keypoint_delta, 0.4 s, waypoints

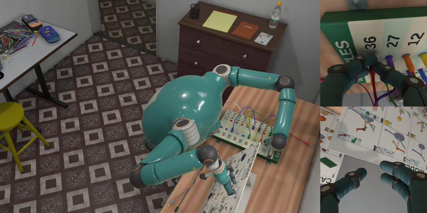R 287 1113 637, 50 86 -4, -1 5 100, 21, tips 0 -20 145, 12 18 146, -12 19 147. L 611 1379 1034, 21 83 52, -83 -12 54, 0, tips 0 6 143, 12 -2 144, -12 -15 147. Base. Camera 2193, 0 72 69, 100 0 0

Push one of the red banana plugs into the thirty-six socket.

R500500500500500505500500496t500501500i500500500m500500500 L497489489483497510517502488t500512502i500484502m500495500 B500500500
